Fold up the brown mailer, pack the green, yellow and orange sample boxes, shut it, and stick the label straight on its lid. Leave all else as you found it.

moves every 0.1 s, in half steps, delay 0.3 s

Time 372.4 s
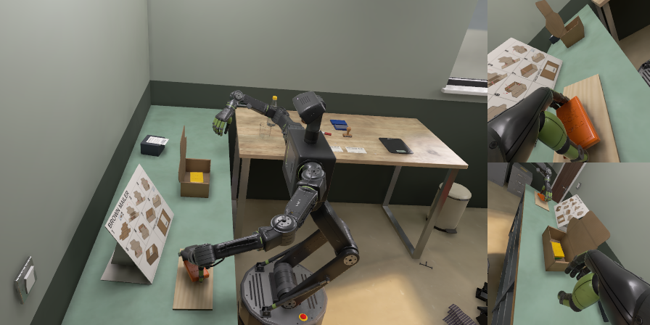C530 R491732735491599486449483416036t515521624i521572625m504572625r487573621l472575610e573716772 L477765516495599510544511411095t516513622i521402626m504405626r487404622l472393600e556712514

L497488596500496500500
L497494602
L499492602502498500500e502496498
L499492602502498500500e494490502
L499492602r500505501
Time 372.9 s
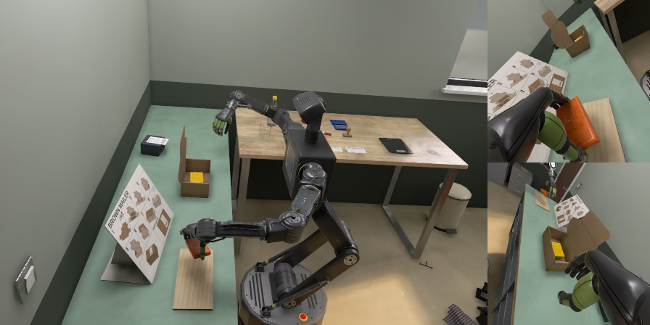C530 R491732735491599485449483416036t515521624i521572625m504572625r487573621l472575610e573716772 L476754534495599509545510411095t515515621i521403627m504405625r487405622l472393600e561710512

L499492604500498502500
L497494602500496502500
L497492602502496500500
L499492600t498490501r501504500e465492518
L499492602500498500500e458486523
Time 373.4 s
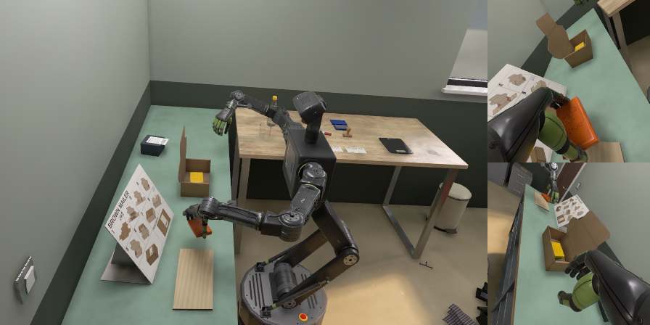C530 R491732735491599485449483416036t515521624i521572625m504572625r487573621l472575610e573716772 L475753563495599509547510412095t515515622i521403627m504405625r487405622l472393600e557708514

L497492602e454488527
L497494602500496502500e452490533
L499494600t497491502i499506501r500505501e449490537
L499492600502498500500e449488541
L497492602502498500500e444484550
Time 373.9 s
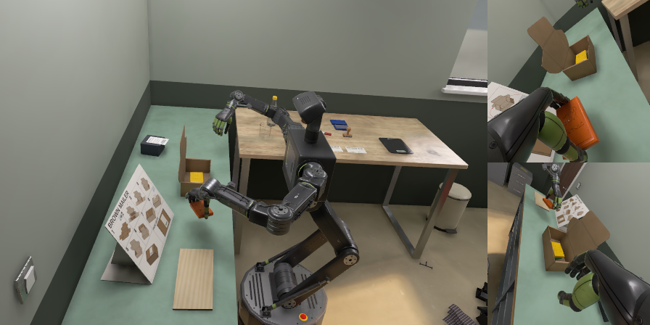C530 R491732735491599485449483416036t515521624i521572625m504572625r487573621l472575610e573716772 L474751588495599509549510413095t515514622i521403627m504405625r488405622l472393600e548706519

L497494600e446482554
L499492600500496502500t498490502i500505501r500503500e448486559
L499490600e447486567
L497494600e449488573
L491496598502506500500e453494577
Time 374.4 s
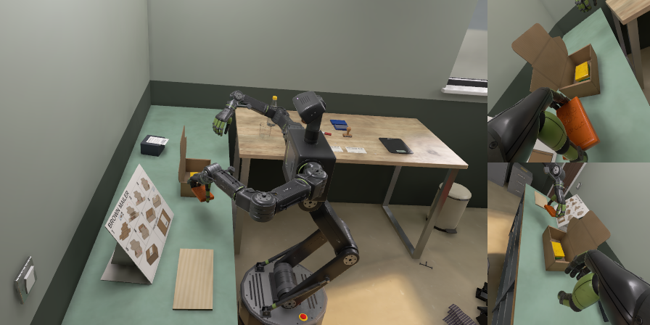C530 R491732735491599485449483416036t515521624i521572625m504572625r487573621l472575610e573716773 L473750619495599509551510415095t515515622i521403627m504406625r487405622l472393600e531701535

L483498597502516500500
L477502597500526500500
L473506596500532502500
L474506594500532502500
L474506592502532502500
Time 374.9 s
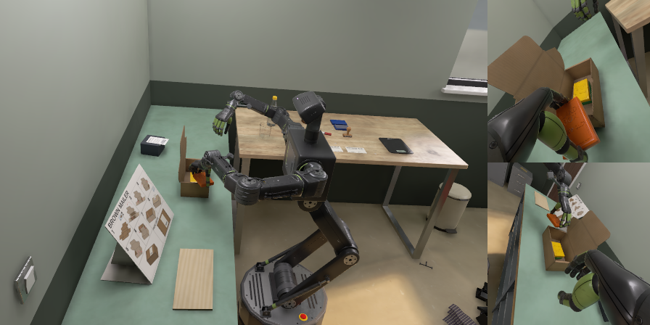C530 R491732735491599485449483416036t515521624i521572625m504572625r487573621l472575610e573716773 L471749644495599509547511413095t515515622i521403627m504405625r487405622l472393600e520700551

L474504590502532502500
L479504577500526500500
L489502541500514500500
L497498508502504502500
hold
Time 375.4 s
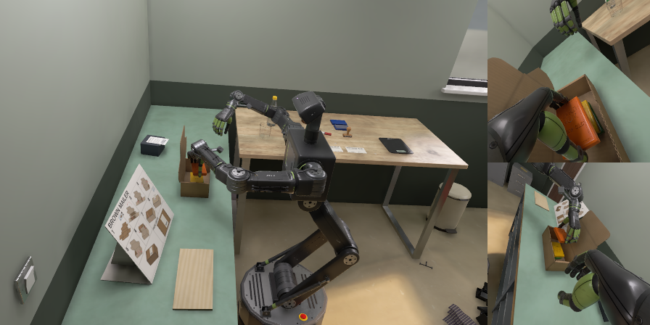C530 R491732735491599485449483416036t515521624i521572625m504572625r487573621l472575610e573716773 L462752673498599510516511402096t515515622i521403627m504405625r487405622l472393600e513710589

hold
hold
L500518500e499502510
L500538500
L500544496
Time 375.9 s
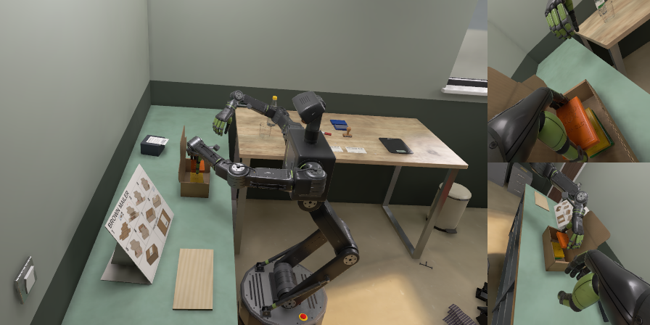C530 R491732735491599486449483415036t515521624i521572625m504572625r487573621l472575610e573716773 L461752676498599511512511401096t515515622i521403627m504405625r487405622l472393600e513710591

L502544496
L502540496
L502534498
L502524498
L504514498
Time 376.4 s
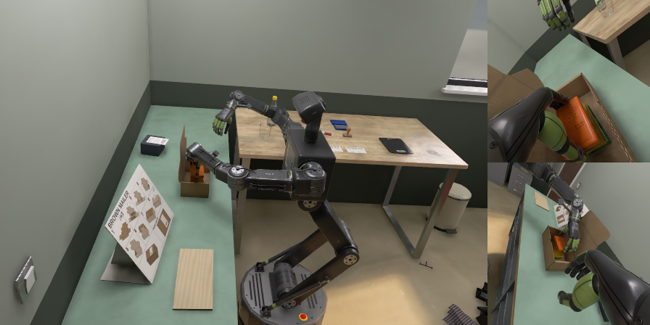C530 R491732735491599485449483416036t515521624i521572625m504572625r487573621l472575610e573716772 L461763676499599511513511401096t515515622i521403627m504405625r487405622l472393600e513716592

hold
Lt499490502i499506501m501509500
L502504498
hold
hold
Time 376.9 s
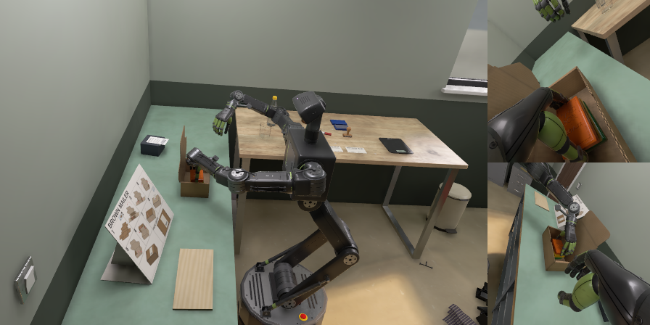C530 R491732735491599485449483416036t515521624i521572625m504572625r487573621l472575610e573716772 L461767676498599511513511401096t515515622i521402627m504405625r487405622l472393600e514718592

Lt499493501i500505501m500507500r500503500
Lt500498500i500502500m500502500r500501500
Lt500501499i500499500m500499500r500499500l500499499
Lt500503498i500496499m500497500r500497500l500497498
Lt500505497i500494498m500494500r500494500l500495496
Lt502508495i500488495m500482496r500484496l500494496
Lt499504498i500487494m500484496r500485496l500499499
